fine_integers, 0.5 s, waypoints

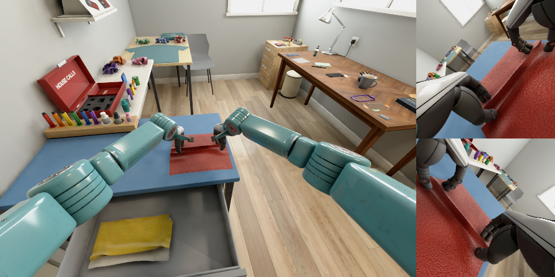R 674 -140 866, 0 -1 -100, 98 18 0, 26, tips 15 27 124, 21 67 125, 4 68 125. L 678 34 867, 0 0 -100, -98 18 0, 26, tips 15 -26 124, 21 -67 125, 4 -68 125. Base. Head -8 42. Camera 143 -12 1392, 73 -10 -67, -14 -99 0
67400,-13993,86611,20099,24079,-108,2585,1519,2660,12392,2126,6720,12501,437,6770,12517,67846,3393,86688,20121,-24101,5,2601,1533,-2623,12415,2088,-6692,12539,415,-6757,12508,0,0,0,-1403,7347

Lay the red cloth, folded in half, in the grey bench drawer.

67396,-13972,86287,20085,24079,-87,2585,1533,2631,12397,2125,6665,12500,436,6658,12515,67912,3387,86304,20118,-24115,17,2633,1538,-2603,12459,2096,-6682,12533,411,-6778,12515,1,-3,0,-1427,7339
